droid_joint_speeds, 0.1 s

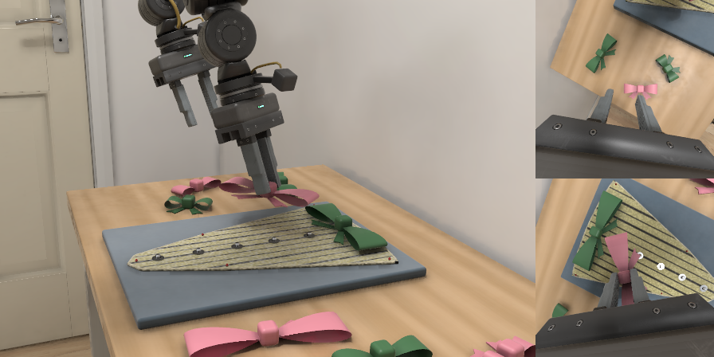R joints 98 -12 -118 84 -75 -3 45, 525 -6 848, 24 -20 -95, -63 -78 0, 21. L joints 88 54 -95 132 -71 -20 -80, 457 268 893, 31 -19 -93, -87 -45 -20, 40. Torso joints 705. Camera 369 -842 1114, 18 94 -29, 98 -18 1

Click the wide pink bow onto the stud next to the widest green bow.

[-0.01, -0.07, -0.21, -0.46, 0.04, 0.37, 0.39, 0.89, -0.01, 0.00, 0.00, 0.00, 0.00, -0.01, 0.00, 0.64, 0.004]
